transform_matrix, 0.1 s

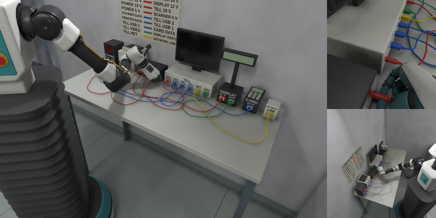R 378 -612 17, 46 -18 -87, -65 -73 -20, 0, tips 17 36 105, 19 56 107, 6 45 63, -10 43 56, -22 42 51. Base. Camera -853 -445 695, 79 -14 -59, -16 -99 3
matrix: 0.599 -0.652 0.465 0.378 -0.657 -0.732 -0.180 -0.612 0.458 -0.197 -0.867 0.017; gripper: 0.000; thumb: 0.017 0.036 0.105; index: 0.019 0.056 0.107; middle: 0.006 0.045 0.063; ring: -0.010 0.043 0.056; little: -0.022 0.042 0.051
base: 0.000 0.000 0.000

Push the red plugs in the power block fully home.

matrix: 0.600 -0.650 0.466 0.382 -0.655 -0.734 -0.180 -0.614 0.459 -0.197 -0.866 0.018; thumb: 0.021 0.053 0.096; index: 0.022 0.041 0.097; ring: -0.010 0.043 0.055; little: -0.021 0.041 0.051
